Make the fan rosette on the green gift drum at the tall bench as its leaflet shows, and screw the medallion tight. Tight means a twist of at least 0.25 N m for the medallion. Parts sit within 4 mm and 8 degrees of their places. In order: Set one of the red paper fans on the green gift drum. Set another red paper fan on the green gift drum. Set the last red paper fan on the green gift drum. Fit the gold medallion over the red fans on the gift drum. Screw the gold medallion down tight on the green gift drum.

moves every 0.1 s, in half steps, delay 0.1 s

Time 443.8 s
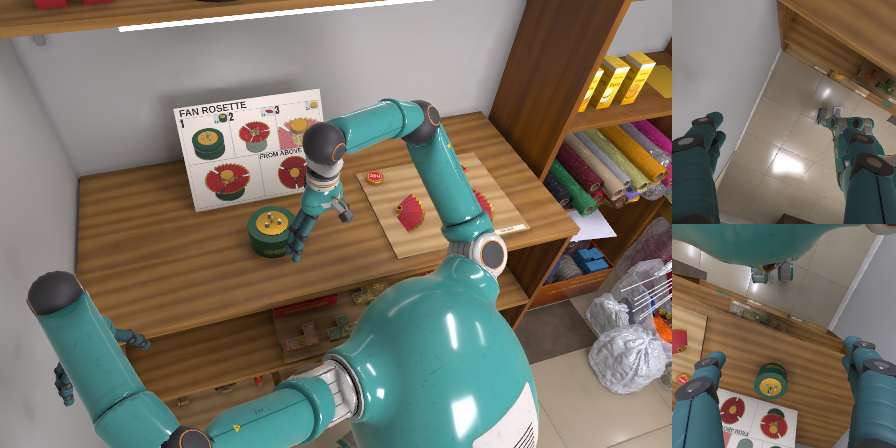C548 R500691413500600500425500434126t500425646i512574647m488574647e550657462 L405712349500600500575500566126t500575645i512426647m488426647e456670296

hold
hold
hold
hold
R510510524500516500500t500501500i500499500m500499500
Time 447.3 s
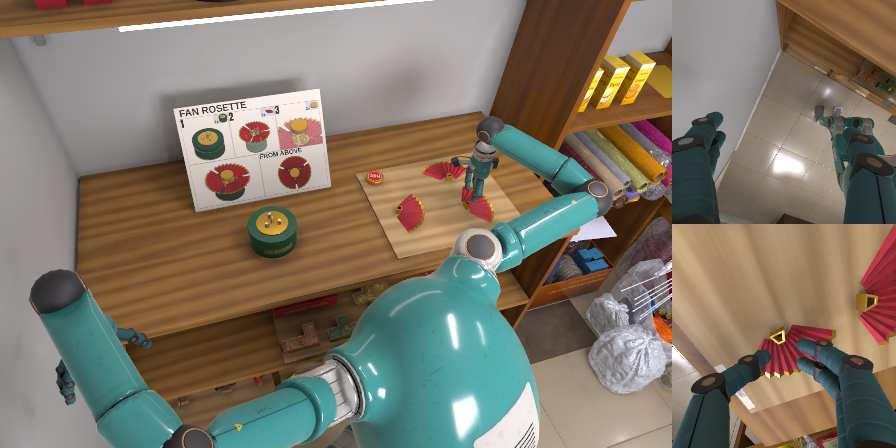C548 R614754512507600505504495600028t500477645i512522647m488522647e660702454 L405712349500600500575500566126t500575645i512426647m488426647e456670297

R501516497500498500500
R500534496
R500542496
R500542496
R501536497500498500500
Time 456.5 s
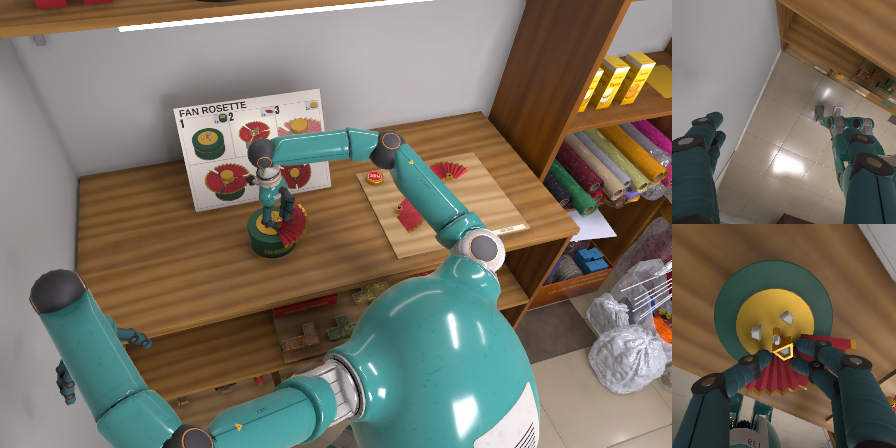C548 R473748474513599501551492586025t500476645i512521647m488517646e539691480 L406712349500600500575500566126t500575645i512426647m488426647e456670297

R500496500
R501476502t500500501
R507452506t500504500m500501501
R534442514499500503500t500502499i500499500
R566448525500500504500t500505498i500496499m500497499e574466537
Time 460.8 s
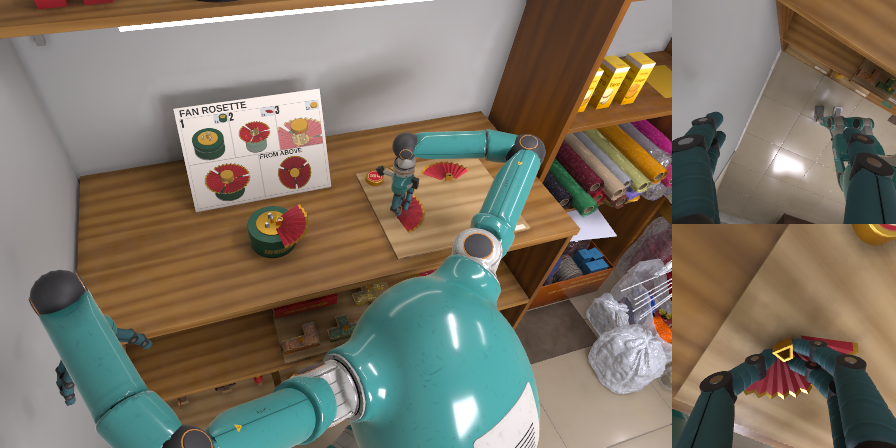C548 R560764504508600501550496587013t500484646i512517647m488512647e628696488 L405712349500600500575500566126t500575645i512426647m488426647e456670297

Rt500499500m500495500
R503504503t500501500i500499500m500497500
R503502501t500505499i500496499m500498499
R503500501t500509498i500493498m500496498
R503496501t500510496i500491497m500494497
R500490500
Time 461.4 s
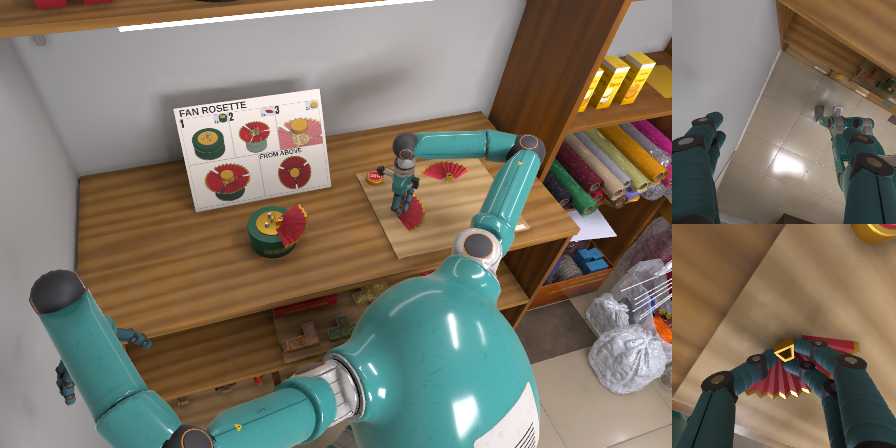C548 R561764504509600501550495587008t500486645i512517647m488506646e628696488 L405712349500600500575500566126t500575645i512426647m488426647e456670297

R497484499t500506498m500498499
R497466499500498500500t500505499m500501500
R490446497500494500500
R459436491499474503500t500505498
R423438482497452503500t500504499i500492498m500501501e438478523
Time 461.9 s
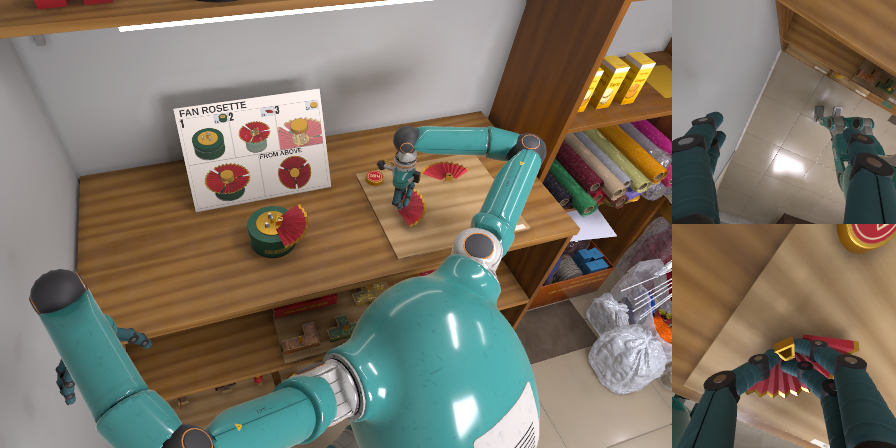C548 R560757504509600501548495588005t500487645i512517647m488503645e628695487 L406712349500600500575500566126t500575645i512426647m488426647e456670297

R396448473497436503500t500503499i500493498m500502501e414472529
R386460471498428505500
R384466470499426507500t500503499m500500499
R384470470499426507500
R381472469500424504500m500499500
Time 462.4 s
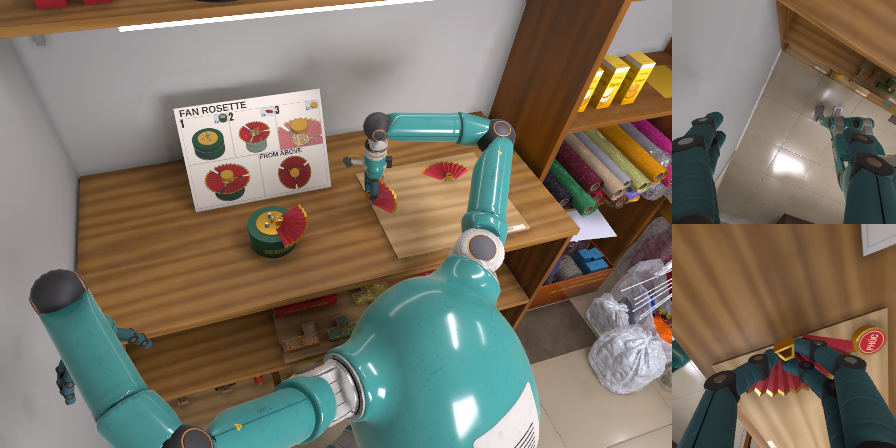C548 R533744498503600503492498600007t500487645i512517647m488505645e606690495 L405712349500600500575500566126t500575645i512426647m488426647e456670297

R381476469502424504500e390488502
R381482469504424505500t500504498e391490493
R379488470504424505500t500505498i500492498m500499500e389498487
R379496470503424503500t500506497i500491497m500498499e384508481
R379502470504424500500t500504498i500492497m500499499e386510471
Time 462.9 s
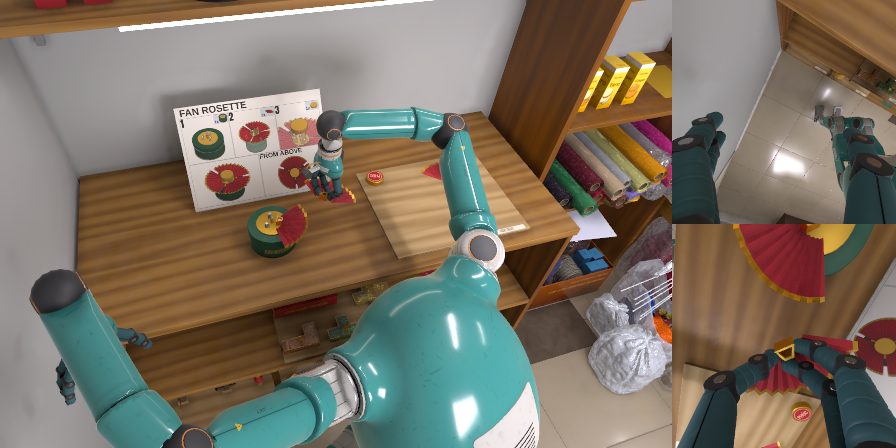C548 R501738490498600504429495571006t500487645i512517647m488504645e576688495 L406712349500600500575500566126t500575645i512426647m488426647e456670297

R379506470506422500500t500505498m500498499e386510460
R384506470506426500500t500507497i500491496e391510452
R405506474506440500500t500508497i500490496m500498499
R430506481504456500500t500509496i500489496m500498499
R465502493503476501500
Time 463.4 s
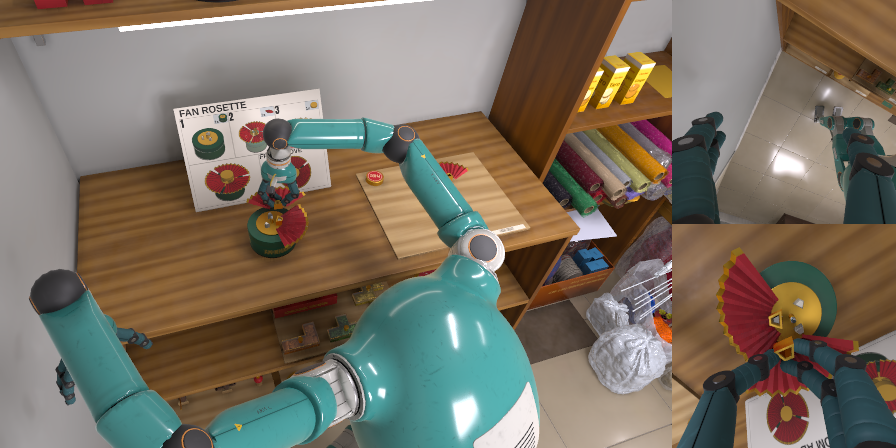C548 R470739483496600506401496512005t500487645i512516647m488503645e546691485 L405712349500600500575500566126t500575645i512426647m488426647e456670297

R489502500t500507497i500490497m500499500
R501500502501498502500t500505498i500491497m500501500
Rt500502500i500493498m500503502
Rm500503501
Rt500503499m500502501
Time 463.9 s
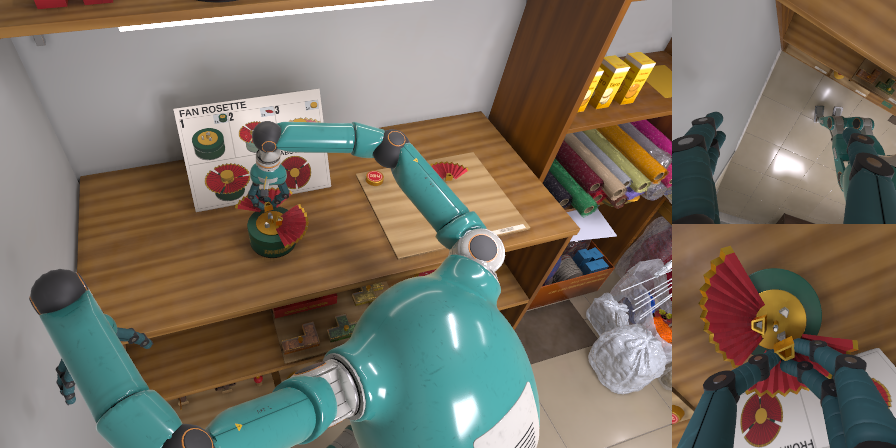C548 R465739482495600507400495500005t500487645i512517647m488503645e542692482 L406712349500600500575500566126t500575645i512426647m488426647e456670297

Ri500494498
hold
R500502500
R502514499505500502500
R504526500512500502500
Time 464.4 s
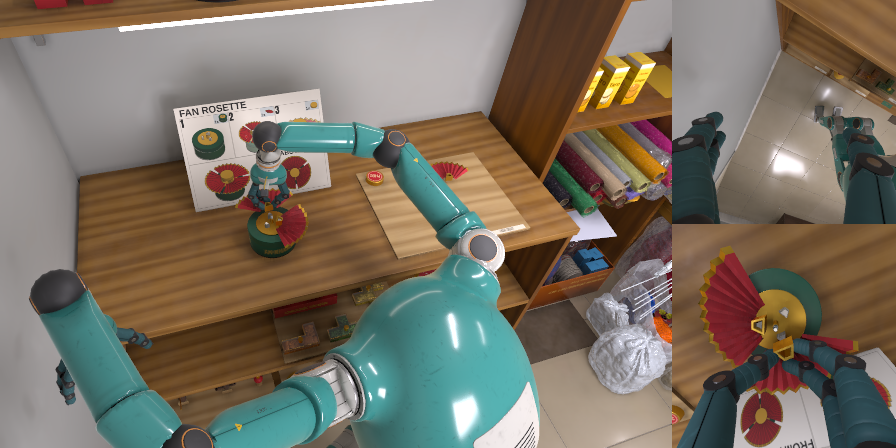C548 R465740482495600507400495500007t500486645i512516647m488505646e542692482 L406712349500600500575500566126t500575645i512426647m488426647e456670297

R504528500
R502522499503500501500
R500518500
R500516500
R500516500
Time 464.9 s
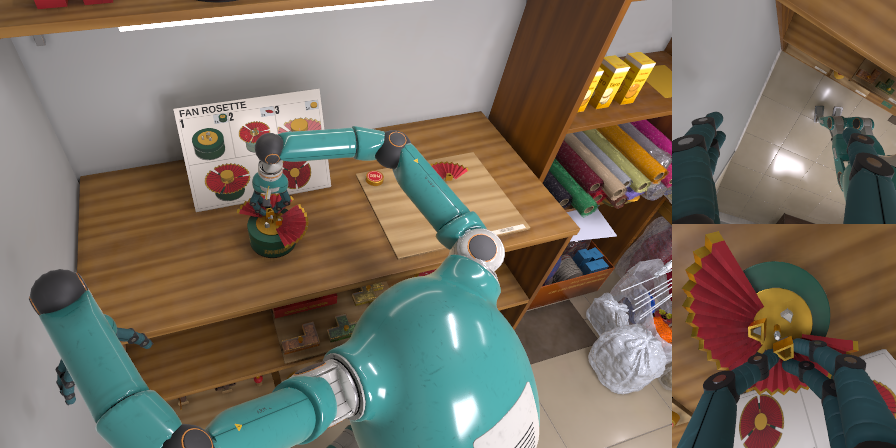C548 R466746482494599512400494500007t500486645i512516647m488505646e543694484 L405712349500600500575500566126t500575645i512426647m488426647e456670297

R500516500
hold
Rm500499499
R500502500t500505498i500493498m500498499
Rt500506498i500492497m500498499
R500500500t500507497i500491497m500497499
Rt500508497i500490497
Rt500506497i500491497
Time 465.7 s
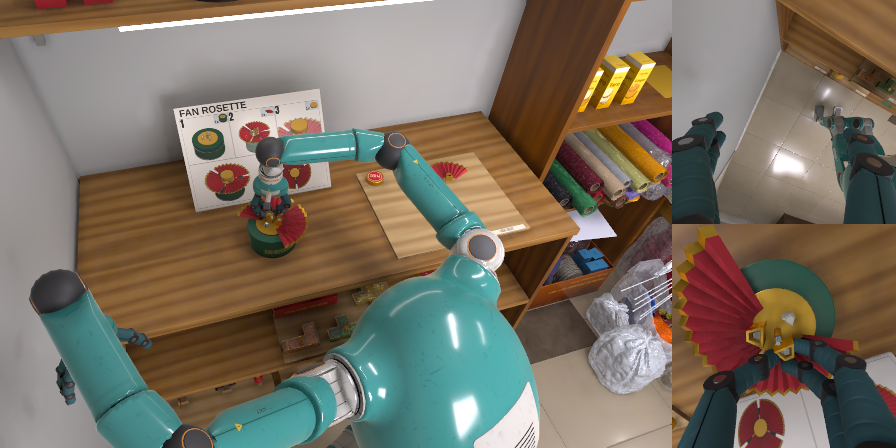C548 R466748482494599512400494500005t500487645i512516647m488503645e543695485 L406712349500600500575500566126t500575645i512426647m488426647e456670297

Rt500503499i500493498m500501501
Rt500502500i500495499
Rt500501500i500498500m500501500
R498500501t500500499i500501500
Rt500498499i500502499m500502499
Rt500497500i500503500m500503500
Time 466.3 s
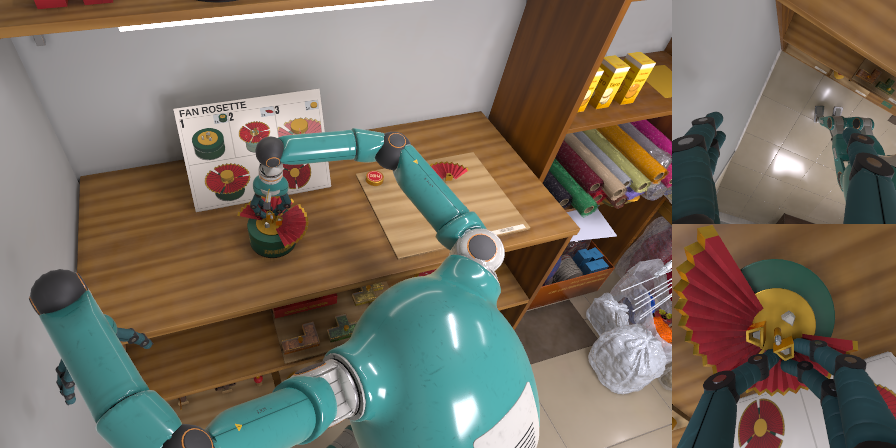C548 R466748482494599512400494500007t500486645i512517647m488503645e543695485 L406712349500600500575500566126t500575645i512426647m488426647e456670297

Rt500496500i500504500m500505500
Rt500492500i500505500m500514501
Rt500491501i500505500m500514502
R500500500t500494501i500504500
Rt500496501i500500499m500506501
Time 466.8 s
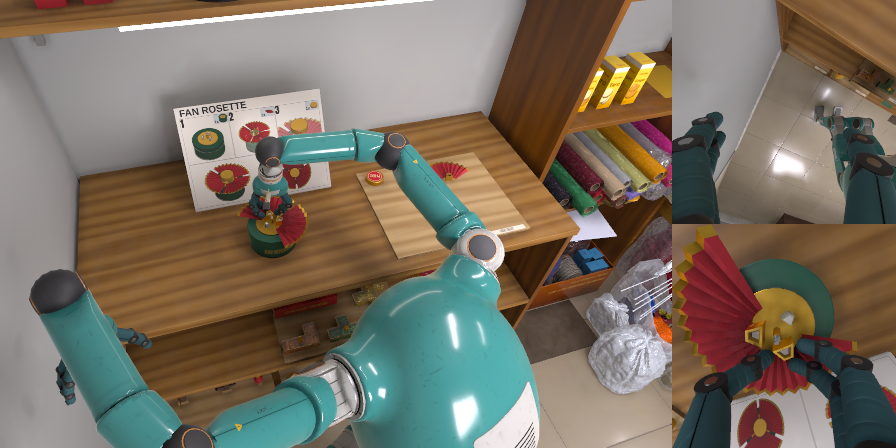C548 R466748482494599512400494500023t500479645i512522647m488515645e543695484 L406712349500600500575500566126t500575645i512426647m488426647e456670297

R500496500t500497501i500497500
R498474501
R503450503e501470491
R533442517497502499500t500502500e529466508
R568452535494504496500e562474529
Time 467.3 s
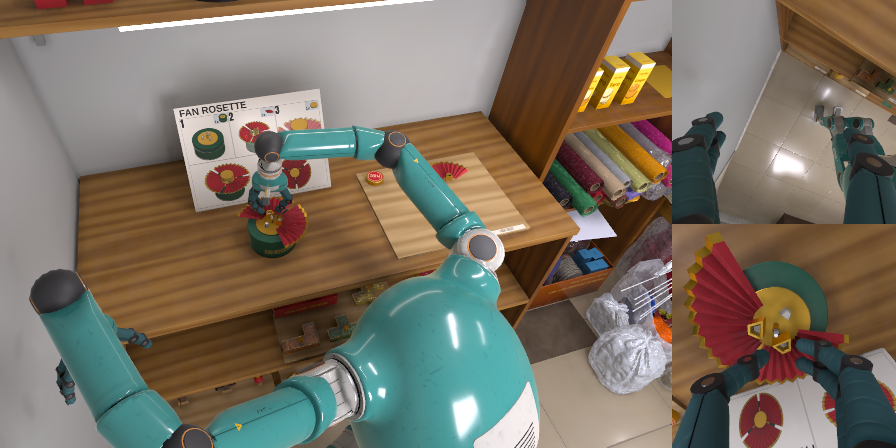C548 R466742482494599512400494500029t500475646i512521647m488521646e543692483 L405712349500600500575500566126t500575645i512426647m488426647e456670297

R598474548491506495500t500503500
R609494555490506496500
R613508555491506495500
R613510555494506496500e608508536
R613512553494506496500e608504525
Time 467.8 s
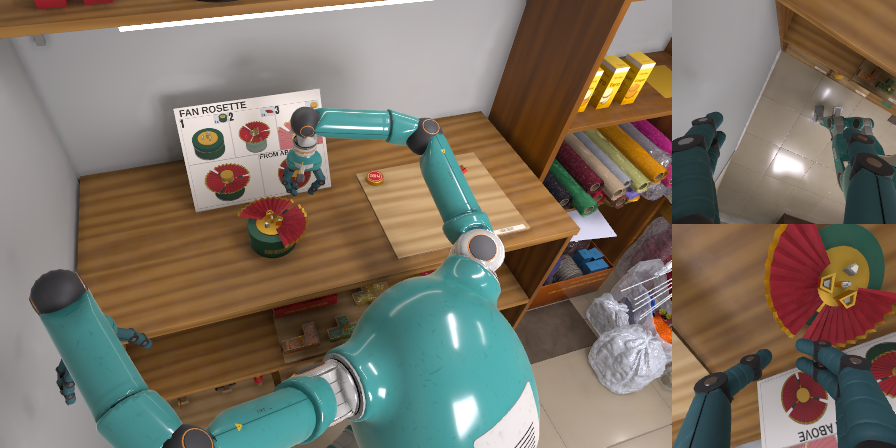C548 R491737494497600506400497505025t500478646i512521647m488521646e566690494 L406712349500600500575500566126t500575645i512426647m488426647e456670297

R613512553497506497500
R613516553499506498500
R611518554500506500500
R612520556500506500500
R611518554500506500500
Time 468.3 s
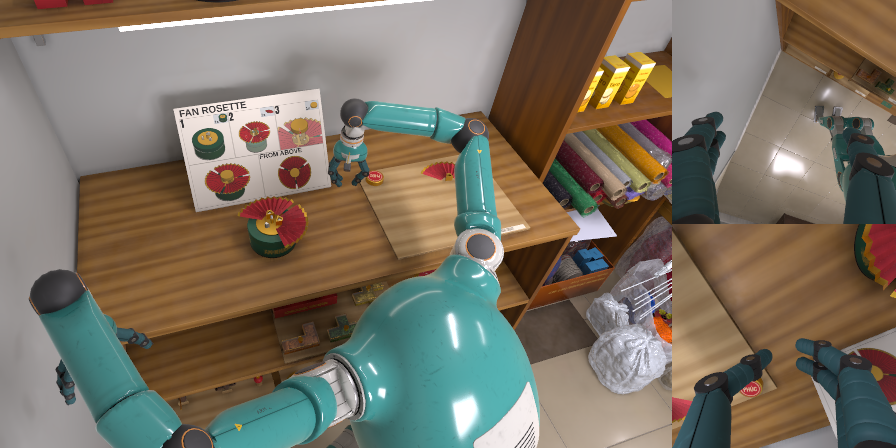C548 R522741507498600504401498511025t500478646i512521647m488521646e596693497 L405712349500600500575500566126t500575645i512426647m488426647e456670297

R611518554502506499500e600504476
R613518553502506499500e594502470
R611518554503506501500e588504466
R611520554503506501500
R611520554503506501500
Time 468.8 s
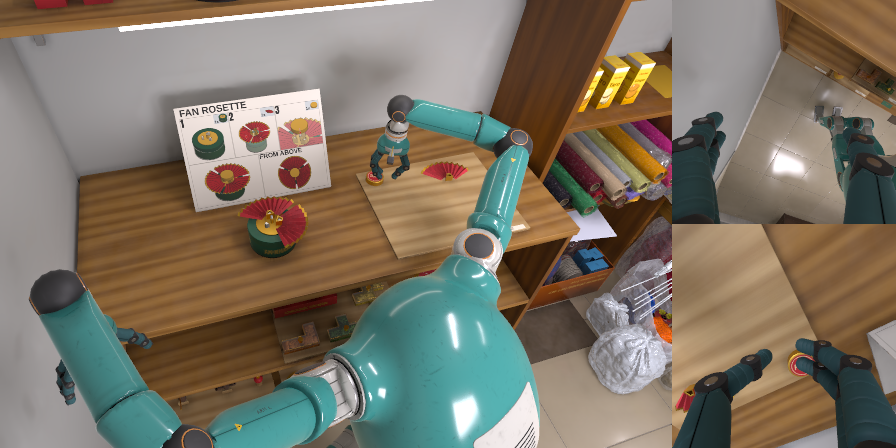C548 R553746521498600505401497516025t500478646i512521647m488521646e622695490 L406712349500600500575500566126t500575645i512426647m488426647e456670297

R613520553502508499500
R613518553502508499500
R613518553501506502500
R611518554503506501500
R608518553503506501500
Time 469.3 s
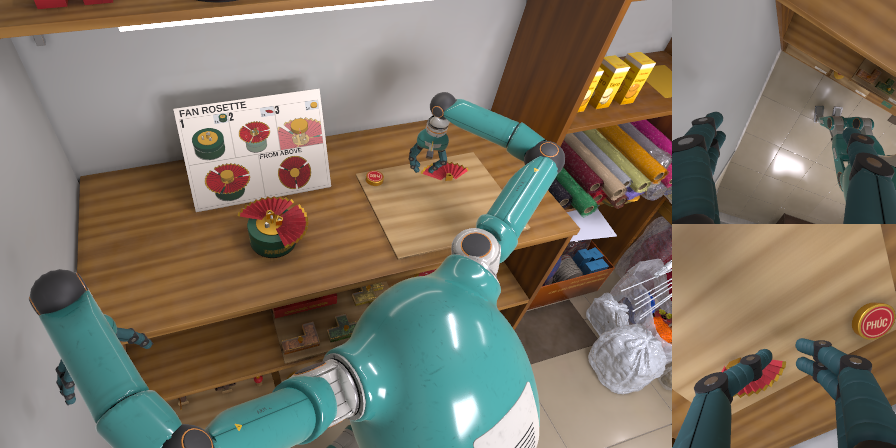C548 R583751535497600506403496522025t500478646i512521647m488521646e639696480 L405712349500600500575500566126t500575645i512426647m488426647e456670297

R589516543502504499500
R565512532502504499500
R533506517
hold
R500500500
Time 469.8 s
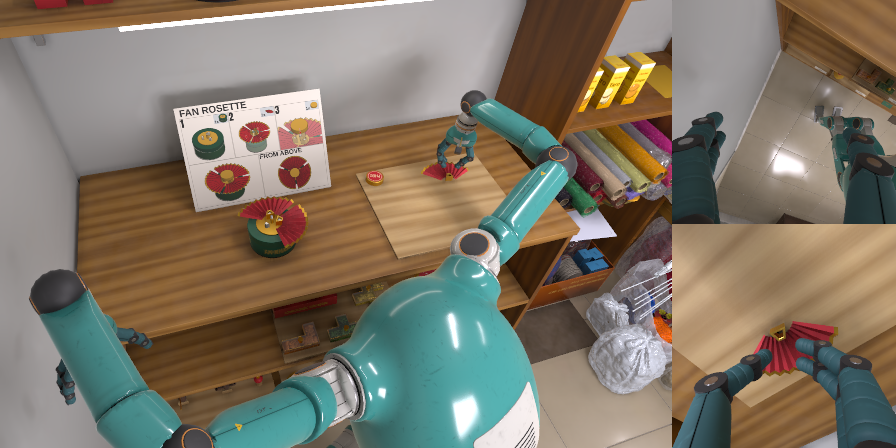C548 R604754544497600508404495526025t500478646i512521647m488521646e643695475 L406712349500600500575500566126t500575645i512426647m488426647e456670297

hold
hold
R500516496t500498500i500502500m500502500
R501532491500498500500e508508494
R501540491
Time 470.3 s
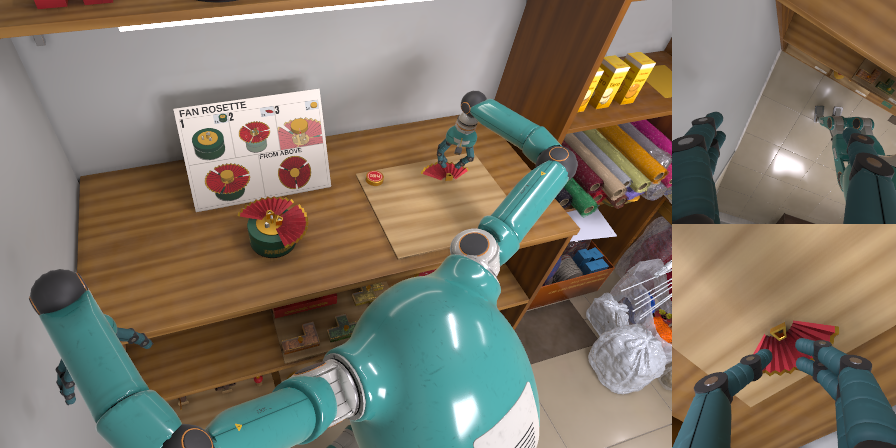C548 R604755544497600508403495526026t500478646i512521647m488521646e643695475 L405712349500600500575500566126t500575645i512426647m488426647e456670297

R500538494
R501534497
R500524500
R500512500
hold
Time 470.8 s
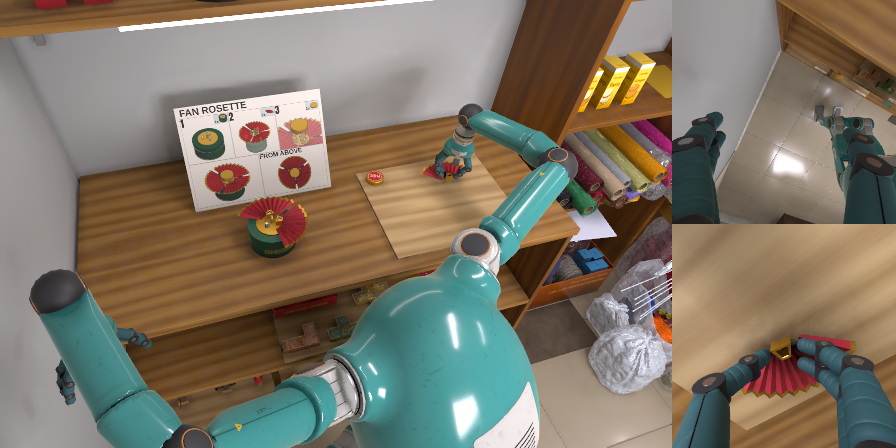C548 R604764543497600508403495525029t500477646i512523647m488523647e644696475 L405712349500600500575500566126t500575645i512426647m488426647e456670297

R500508500t500499500
hold
hold
Rt500498501
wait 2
R497508499t500503501i500495500m500495500
hold
Rt500504501i500495500m500495500
Rt500505500i500495500m500495500
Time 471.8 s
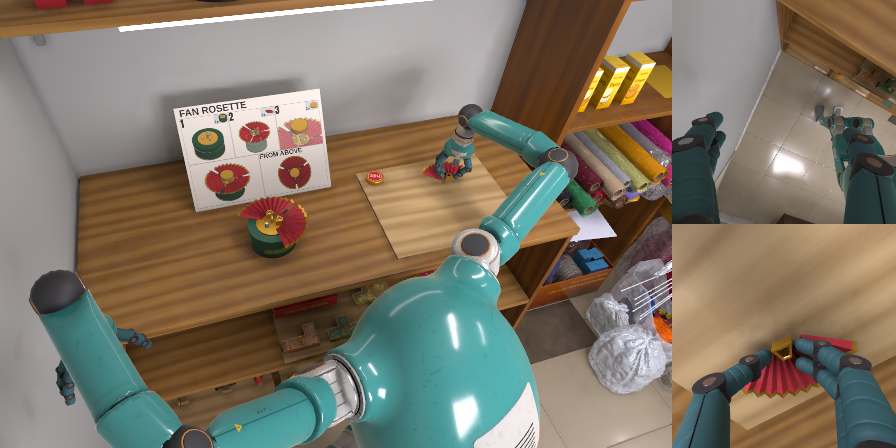C548 R605764543498600508403496525024t500478645i512519647m488520647e644696475 L406712349500600500575500566126t500575645i512426647m488426647e456670297

Rt500505500i500495500m500495500
R498510501t500505500i500495500m500495500
Rt500505500i500499500m500495500
R498508501t500505500m500495500
Rt500499500m500495500
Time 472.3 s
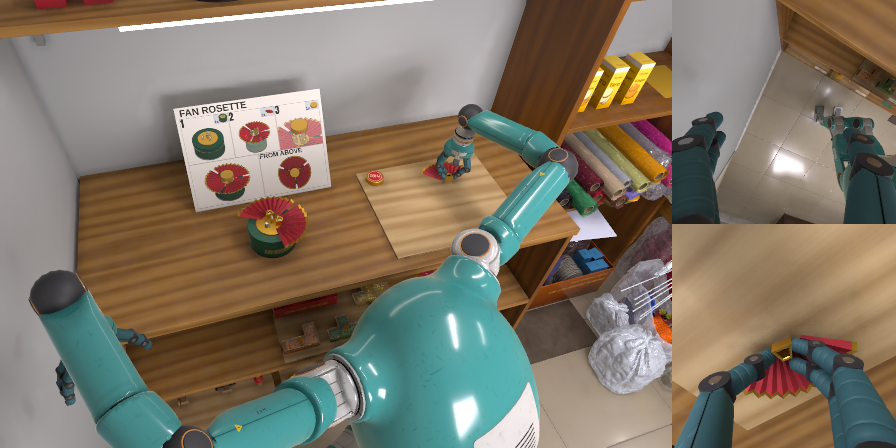C548 R604764543498600508403496525014t500483645i512515647m488513647e644696475 L405712349500600500575500566126t500575645i512426647m488426647e456670297

R498506501t500499500m500495500
Rm500495500
R500504500t500502499i500497499m500499499
R500500500t500506498i500495498m500497498
R500498500t500510497i500492497m500496497
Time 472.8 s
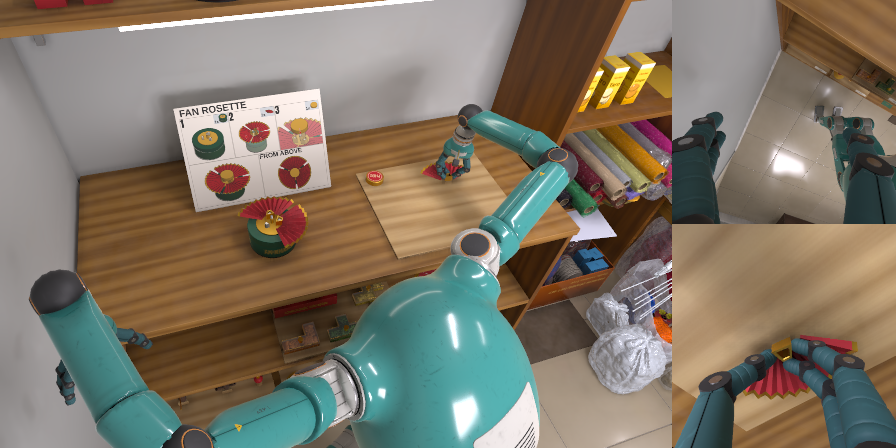C548 R604764543497600508403495525010t500484645i512515647m488506646e644696475 L405712349500600500575500566126t500575645i512426647m488426647e456670297

R500492500t500510497i500491497m500495498
R500482500
R495464498500496500500t500504498i500492497m500500501
R484448492500490500500t500501499i500493498m500503501
R450448473499476498500
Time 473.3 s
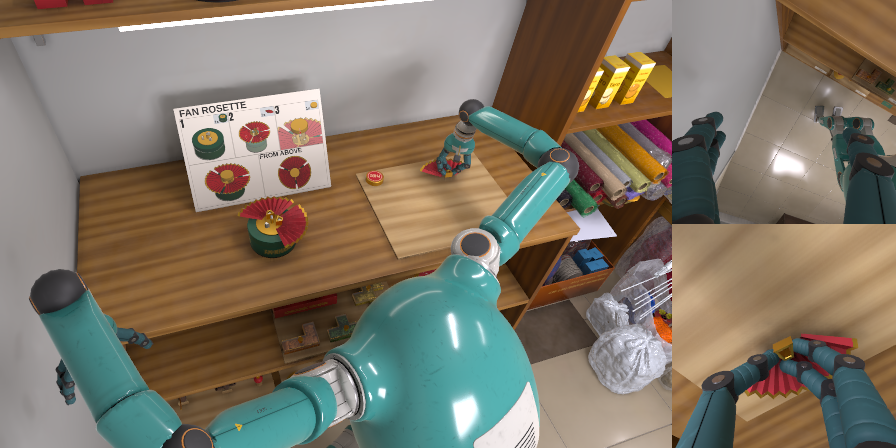C548 R603759542497600508403495523006t500486645i512515647m488502645e644696474 L406712349500600500575500566126t500575645i512426647m488426647e456670297

R415458455498460496500i500494498
R393470445497450497500t500504499i500495498
R390478442497446497500
R389482440497446497500
R389482440497446497500
